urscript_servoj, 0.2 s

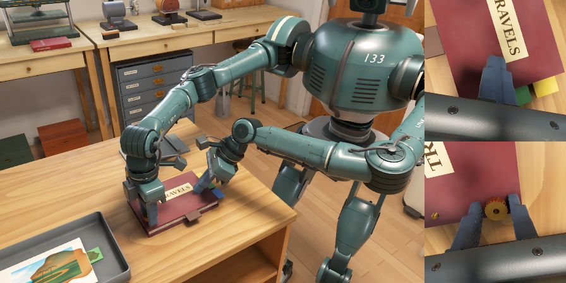R joints 78 18 -73 42 -108 91 38, 630 -206 41, 0 -1 -100, 25 97 -1, 33. L joints 75 -2 -91 82 -130 62 48, 481 -183 41, 42 -40 -82, -69 -72 0, 0. Torso joints 384. Base. Camera 955 269 617, -63 -54 -55, -66 75 1
servoj([1.3640, 0.3069, -1.2746, 0.7375, -1.8800, 1.5802, 0.6548]) # right
rq_move(178) # right
servoj([1.3103, -0.0430, -1.5871, 1.4285, -2.2680, 1.0865, 0.8335]) # left
rq_move(255) # left
set_torso([0.384])
set_base([0.000, 0.000, 0.0000])

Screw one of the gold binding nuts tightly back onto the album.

servoj([1.3785, 0.2976, -1.3086, 0.7128, -1.8505, 1.5724, 0.1192]) # right
servoj([1.3066, -0.0462, -1.5900, 1.4188, -2.2624, 1.0869, 0.8298]) # left
set_base([0.000, 0.000, -0.0001])
